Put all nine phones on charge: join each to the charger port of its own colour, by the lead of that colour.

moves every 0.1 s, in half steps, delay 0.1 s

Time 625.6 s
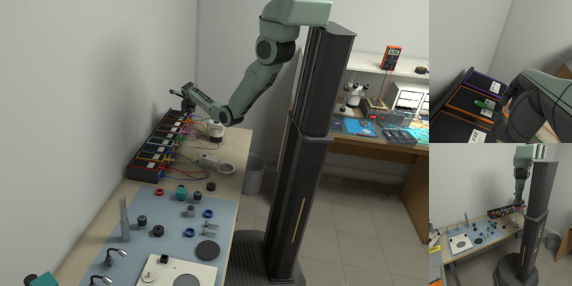C531 R462717693477597507529500596005t522539629i524574631m508553590r486548580e523660591

hold
hold
R498500498
hold
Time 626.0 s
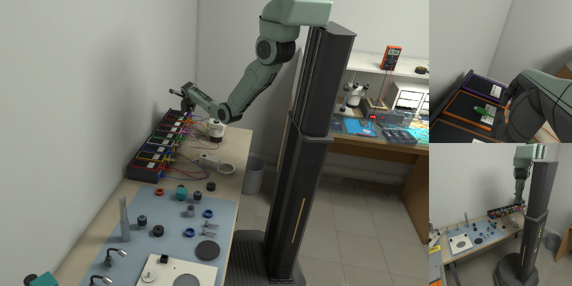C531 R461717694477597507529500596005t522539629i524574631m508553590r486548580e522660591

hold
R489512502
R481524504
R481528504
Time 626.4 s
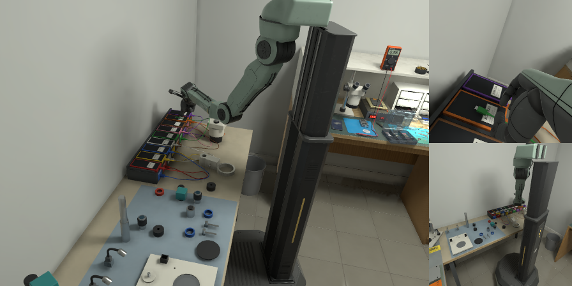C531 R460719694477597507529500596005t522539629i524574631m508553590r486548580e521659593

R489528502498500500500
R496526501
R500520500
hold
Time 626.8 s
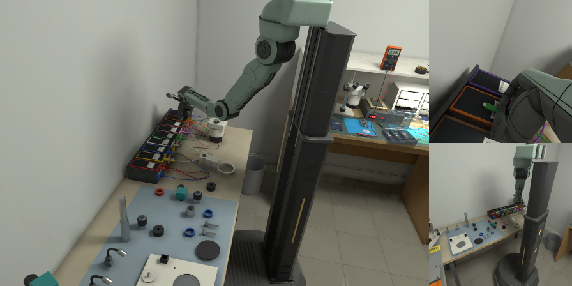C531 R457725695477597506529501596005t522539629i524574631m508553590r486548580e519657594

hold
R500502500
R500502500
hold
R500504500
R500506500
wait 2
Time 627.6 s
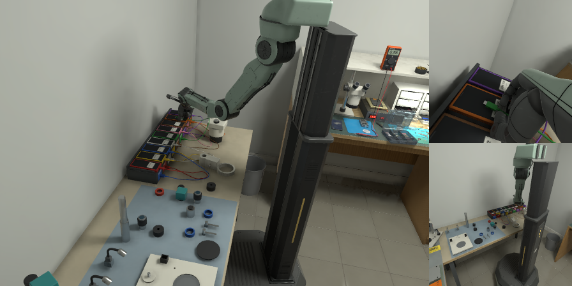C531 R458726695477597507529500596005t522539628i524574630m508553590r486548580e519657594

Rt500502500i500497500
Rt500503500i501495500
hold
Rt500503501i501496501
Ri500496501
Rt500502501i500495501
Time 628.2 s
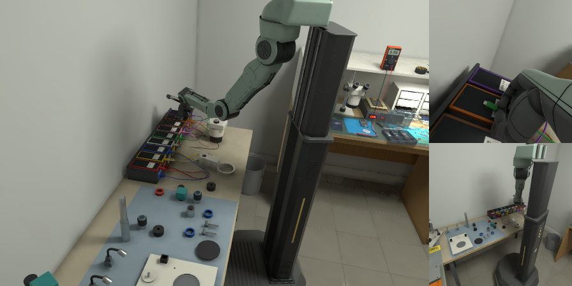C531 R458726695477597507529500596000t523543628i525568631m508553590r486548580e519657594

Rt499503500i500495500
Rt499504500
hold
Rt500499500i500498499
